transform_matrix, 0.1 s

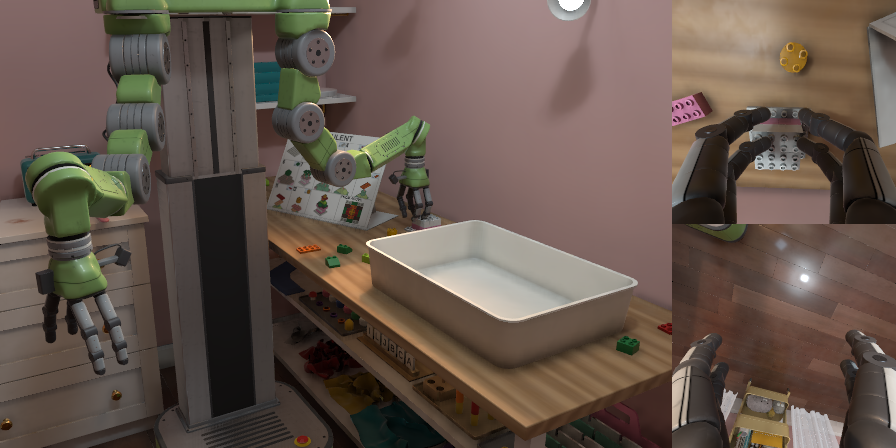R 587 -437 157, 0 0 -100, 94 35 0, 126, tips 18 -74 147, 18 74 147, -18 74 147, -18 -74 147. L 21 578 61, 0 2 -100, -100 -3 0, 28, tips 19 22 147, 18 -22 147, -18 -22 146, -18 23 147. Base. Camera 1541 -514 627, -84 45 -30, 48 88 -1
right matrix: -0.349 0.937 0.002 0.587 0.937 0.349 0.002 -0.437 0.001 0.002 -1.000 0.157; gripper: 0.126; thumb: 0.018 -0.074 0.147; index: 0.018 0.074 0.147; middle: -0.018 0.074 0.147; ring: -0.018 -0.074 0.147
left matrix: 0.029 -1.000 -0.002 0.021 -0.999 -0.029 0.022 0.578 -0.022 0.001 -1.000 0.061; gripper: 0.028; thumb: 0.019 0.022 0.147; index: 0.018 -0.022 0.147; middle: -0.018 -0.022 0.146; ring: -0.018 0.023 0.147
base: 0.000 0.000 0.000

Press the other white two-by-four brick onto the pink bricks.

right matrix: -0.349 0.937 0.002 0.587 0.937 0.349 0.001 -0.436 0.000 0.002 -1.000 0.158
left matrix: 0.029 -1.000 -0.005 0.020 -1.000 -0.029 -0.001 0.578 0.001 0.005 -1.000 0.064; thumb: 0.019 0.022 0.146; index: 0.018 -0.022 0.146; middle: -0.018 -0.022 0.149; ring: -0.018 0.021 0.147
